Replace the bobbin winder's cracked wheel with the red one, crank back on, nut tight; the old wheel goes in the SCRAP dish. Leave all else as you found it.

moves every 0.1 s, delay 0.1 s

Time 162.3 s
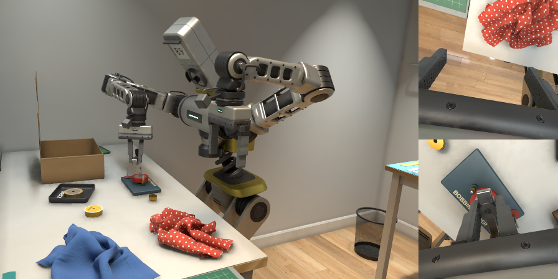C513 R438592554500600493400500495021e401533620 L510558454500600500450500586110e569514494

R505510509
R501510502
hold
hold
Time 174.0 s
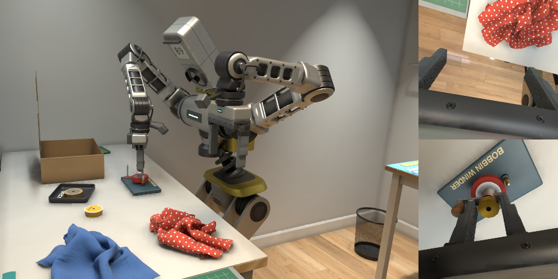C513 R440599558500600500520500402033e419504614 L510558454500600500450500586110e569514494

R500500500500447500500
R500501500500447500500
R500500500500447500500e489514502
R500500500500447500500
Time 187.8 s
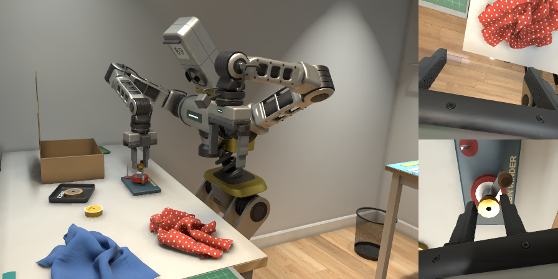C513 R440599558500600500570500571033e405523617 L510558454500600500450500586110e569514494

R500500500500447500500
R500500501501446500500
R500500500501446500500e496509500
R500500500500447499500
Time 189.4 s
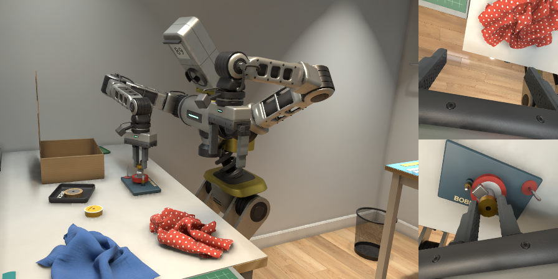C513 R440599558500600500412500547025e401534618 L510558454500600500450500586110e569514494

R500500500500524500500
R500501500500546500500e503491500
R500501500500556500500
R500501500500558500500
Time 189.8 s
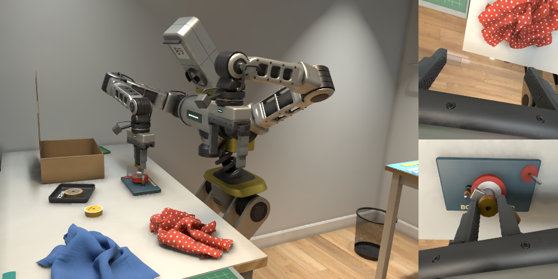C513 R440599558500600500441500581025e402532618 L510558454500600500450500586110e569514494

R500501500500558500500e504489499
R500501500500558500500
R500502500500558500500
R500502500500558500500e506487499
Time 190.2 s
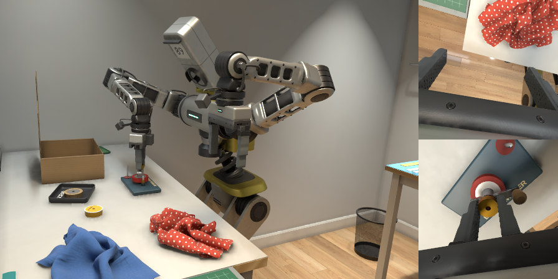C513 R440599558500600500522500597025e403527618 L510558454500600500450500586110e569514494

R500502500500558500500
R500502500500558500500
R500502500500558500500
R500502500500558500500e509485498
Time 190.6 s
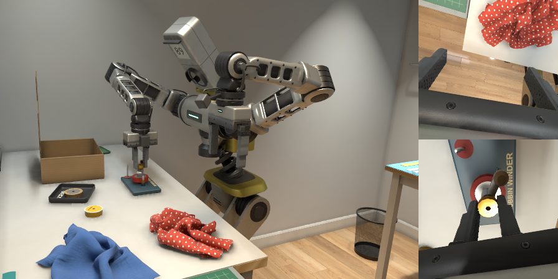C513 R440599558500600500588500547025e406522617 L510558454500600500450500586110e569514494

R500502500500558500500
R500502500500558501500
R500502500500558500500
R500502500500558500500e512484496
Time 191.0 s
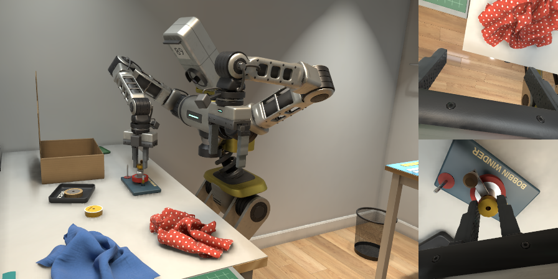C513 R440599558500600500593500464025e410516617 L510558454500600500450500586110e569514494

R500502500501558500500
R500502500500558500500
R500502500500558500500
R500502500500558500500
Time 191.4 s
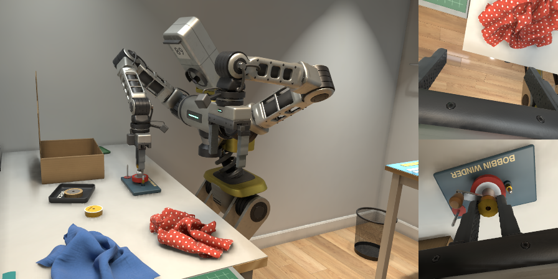C513 R440599558500600500534500406025e415509616 L510558454500600500450500586110e569514494

R500502500500558500500e521481493
R500502500501554500500
R500502500500534500500
R499501500500512500500
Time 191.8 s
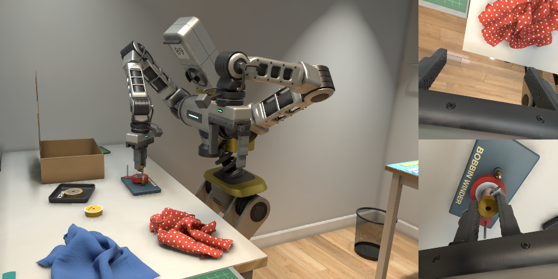C513 R440599558500600500457500410025e423501613 L510558454500600500450500586110e569514494

hold
R500501500500500500500
hold
hold
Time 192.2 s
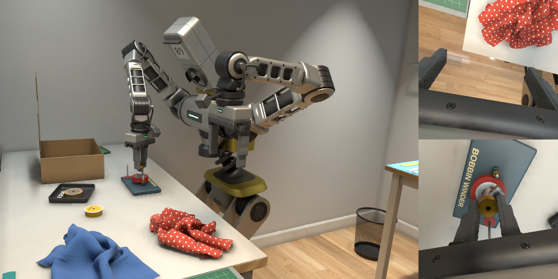C513 R440599558500600500452500412025e424501613 L510558454500600500450500586110e569514494

R499501500500499500510
R499501500500499500508
R500501500
hold
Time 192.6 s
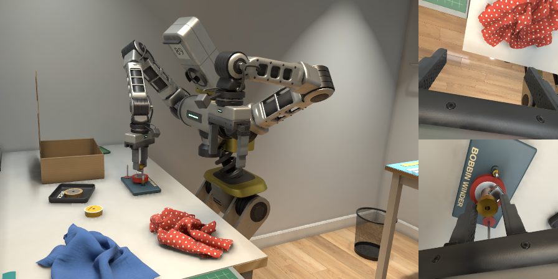C513 R440600558500600500453500412033e424501613 L510558454500600500450500586110e569514494

R501500500500496500500
R500500500500478500500
R500500500500459500500
R500500500500449500500
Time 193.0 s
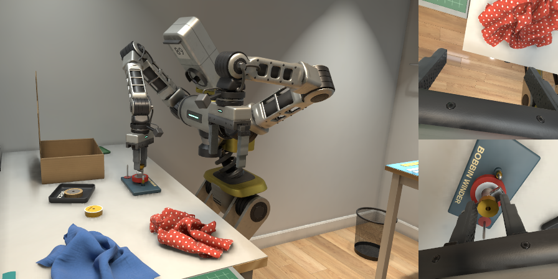C513 R440600558500600500473500404033e422502613 L510558454500600500450500586110e569514494

R500500500500447500500
R500500500500447500500
R500500500500447500500
R500500500500447500500
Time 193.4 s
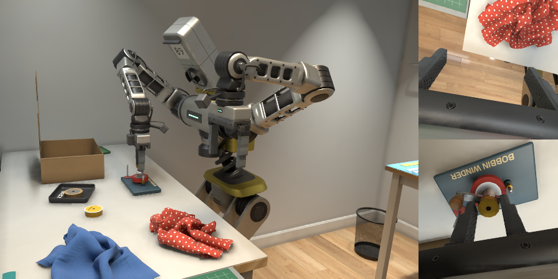C513 R440600558500600500548500412033e415509615 L510558454500600500450500586110e569514494

R500500500500447500500e490513502
R500500500500447500500
R500500500500447500500
R500501500500447500500
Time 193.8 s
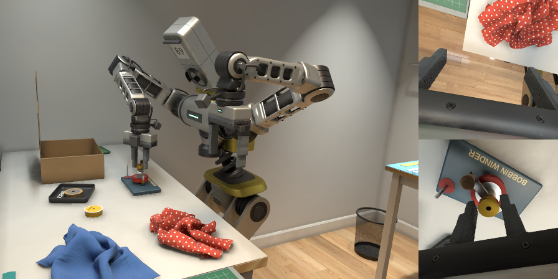C513 R440599558500600500596500472033e410515617 L510558454500600500450500586110e569514494

R500500500500447500500e493512501
R501500500500447500500
R501500500500447500500
R500500500500447500500
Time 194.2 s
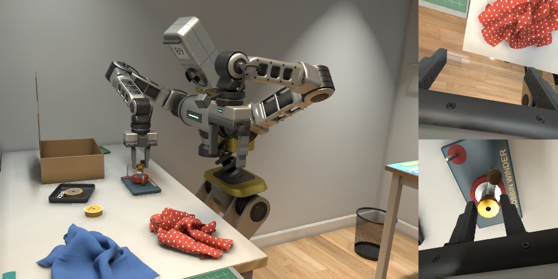C513 R440600558500600500588500548033e406521617 L510558454500600500450500586110e569514494

R500500500500447500500e495510501
R500500500500447500500
R500500500501446500500
R500500500501446500500
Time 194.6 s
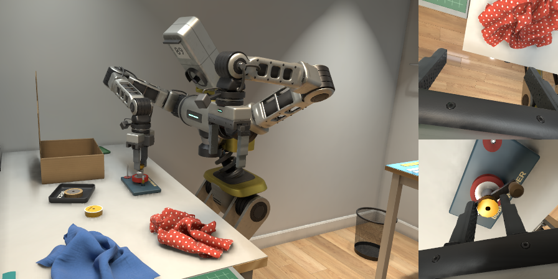C513 R440599558499600500528500596033e404526618 L510558454500600500450500586110e569514494

R500500500500447499500e497508501
R500500500500447499500
R500500500500447500500
R500500500500447500500
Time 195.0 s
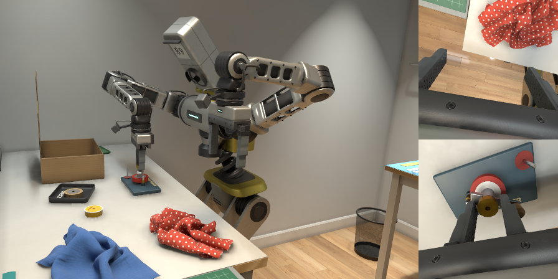C513 R440599558500600500451500587033e402530618 L510558454500600500450500586110e569514494

R500500500500451500500
R500500500500469500500e499503500
R500500500500488500500
R500500500
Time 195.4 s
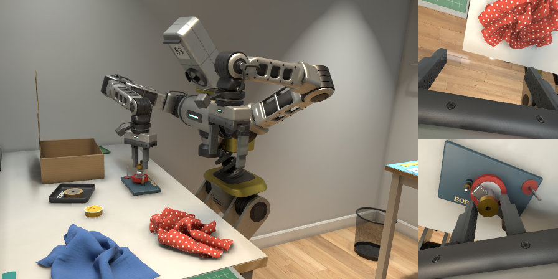C513 R440599558500600500412500548033e401534618 L510558454500600500450500586110e569514494

hold
R500500500500500500467
hold
hold
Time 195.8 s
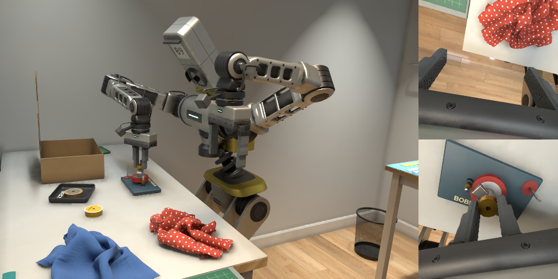C513 R440599558500600500412500547025e401534618 L510558454500600500450500586110e569514494

hold
R500500500500504500500
R500500500500523500500
R500500500500544500500
R500501500500554500500e504489499
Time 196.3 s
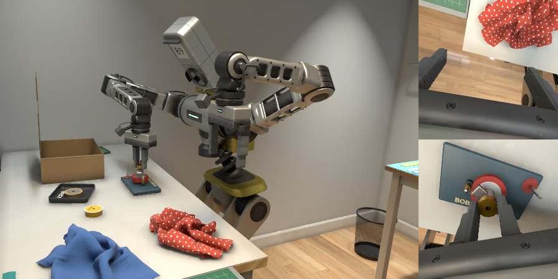C513 R440599558500600500419500559025e401533618 L510558454500600500450500586110e569514494

R500501500500555500500
R500501500500556500500
R500501500500556500500
R500501500500556500500e505488499
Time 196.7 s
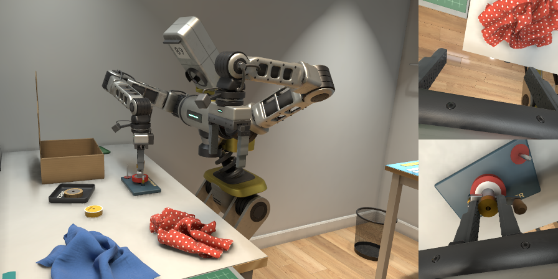C513 R440599558500600500476500597025e403529618 L510558454500600500450500586110e569514494

R500501500500556500500
R500502500500556500500
R500502500500555500500
R500502500500555500500e507487498
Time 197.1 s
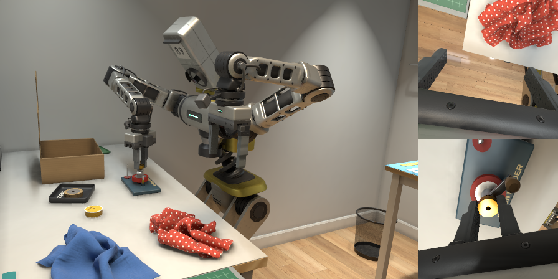C513 R440599558500600500555500583025e404525618 L510558454500600500450500586110e569514494

R500501500500556500500
R500501500501556500500
R500502500500556500500
R500502500500556500500e510484498
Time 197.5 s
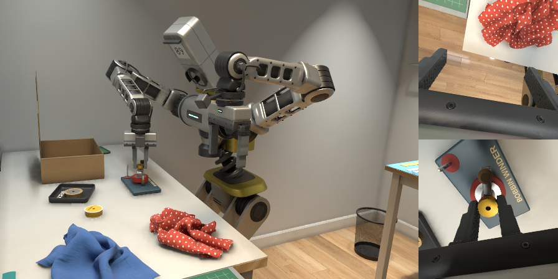C513 R440599558500600500600500506025e407519617 L510558454500600500450500586110e569514494

R500502500500556500500
R500501500500555500500
R500501500500555500500
R500501500500556500500
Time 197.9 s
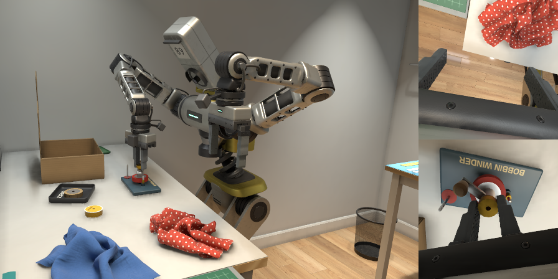C513 R440600558500600500573500431025e412513616 L510558454500600500450500586110e569514494

R500501500500556500500e516483495
R500501500501556500500
R500501500500556500500
R500501500500555500500
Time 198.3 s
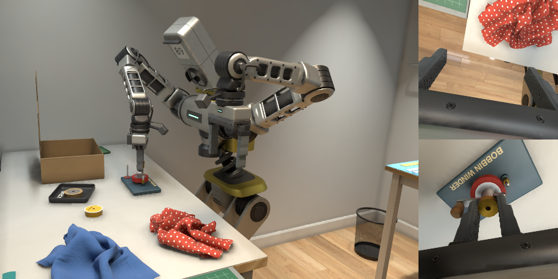C513 R440600558500600500509500400025e418506615 L510558454500600500450500586110e569514494

R500501500500552500500
R500501500500533500500
R500501500500512500500
hold
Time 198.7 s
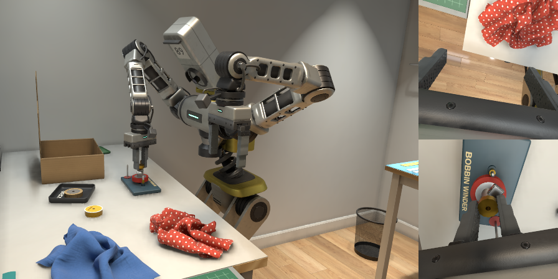C513 R440600558500600500435500424025e425500613 L510558454500600500450500586110e569514494

hold
R499501500500499500510
R499501500500499500508
hold
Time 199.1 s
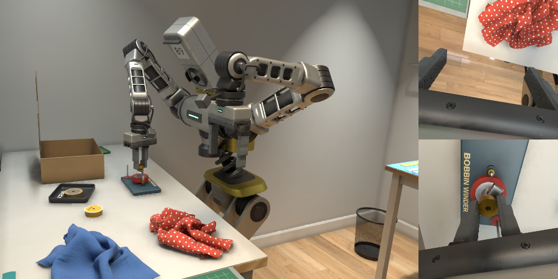C513 R440600558500600500434500425035e425500613 L510558454500600500450500586110e569514494

hold
R501500500500496500500
R501500500500478500500
R500500500500459500500
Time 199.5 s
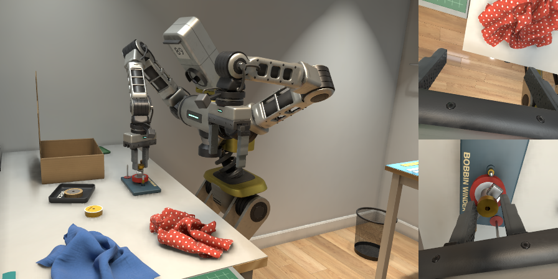C513 R440600558500600500436500423033e425500613 L510558454500600500450500586110e569514494

R500499500500449500500
R500499500500451500500
R500499500500469500500
R500500500500488500500
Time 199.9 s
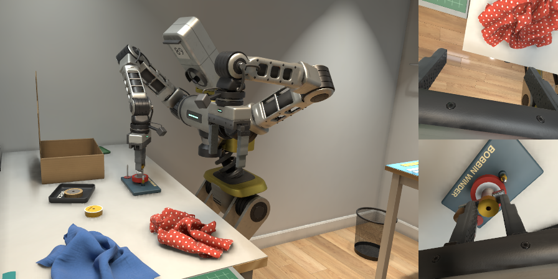C513 R440600558500600500497500400033e418506615 L510558454500600500450500586110e569514494

hold
hold
R500500500500501500467
hold
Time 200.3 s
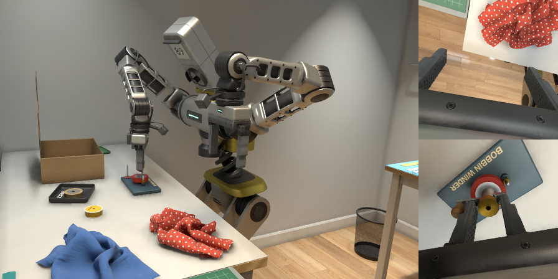C513 R440600558500600500507500400033e417507615 L510558454500600500450500586110e569514494

hold
R500500500500500500500
R500500500500504500500
R500501500500522500500
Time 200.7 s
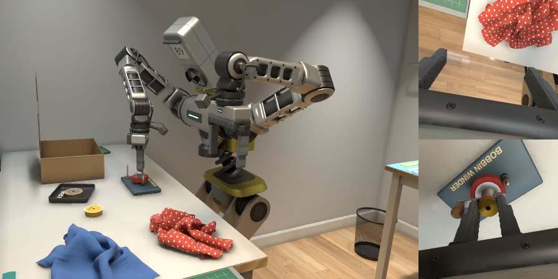C513 R440600558500600500507500400025e417507615 L510558454500600500450500586110e569514494

R500501500500541500500
R500502500500540500500
R500502500500528500500
R500502500500514500500
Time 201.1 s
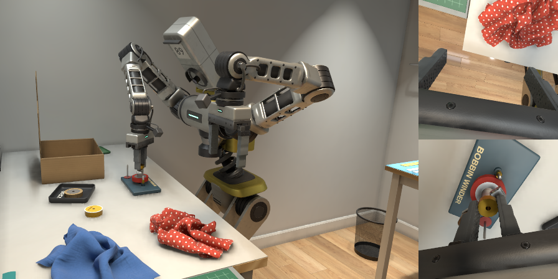C513 R440600558500600500464500407025e421503614 L510558454500600500450500586110e569514494

R500501500500506500500
hold
hold
R500501500500502500511
hold
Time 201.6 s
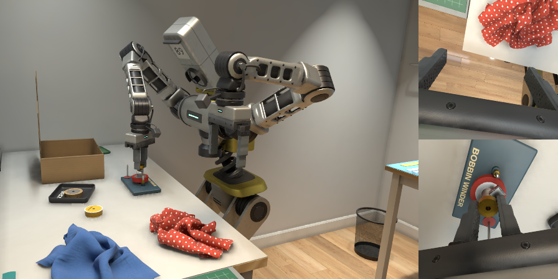C513 R440600558500600500453500412025e422502614 L510558454500600500450500586110e569514494

hold
hold
R500496500
R500488500
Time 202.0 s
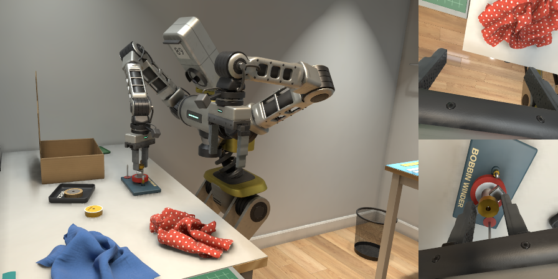C513 R440600558500600500452500412036e422502613 L510558454500600500450500586110e569514494

R499480500500500500504
R498474501
R495470503500500500529
R490468506
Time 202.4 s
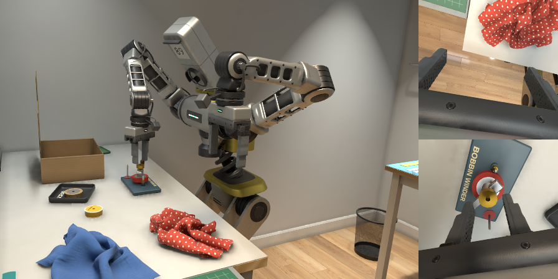C513 R440592558500600500452500412040e423500618 L510558454500600500450500586110e569514494

R486469508500500500530
R484473508
R486479507501500500513
R490485506
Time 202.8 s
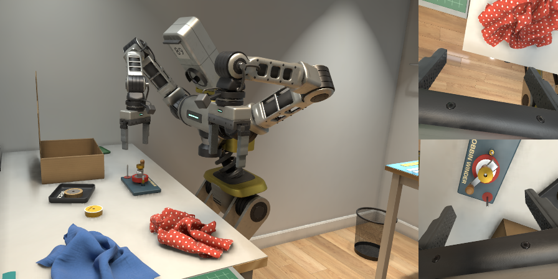C513 R434579561500600499452500412098e422498627 L510558454500600500450500586110e569514494

R494491504
hold
hold
hold
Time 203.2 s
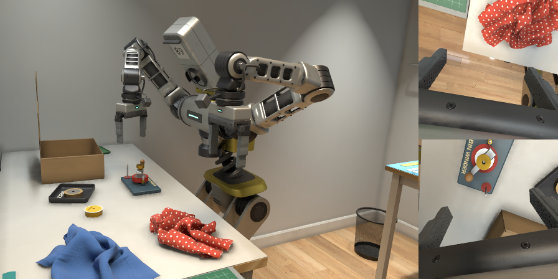C513 R431575563500600500452500412110e422498631 L510558454500600500450500586110e569514494

hold
hold
hold
hold
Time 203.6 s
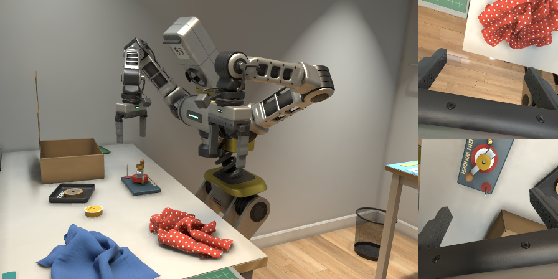C513 R431575563500600500452500412110e422498631 L510558454500600500450500586110e569514494

hold
hold
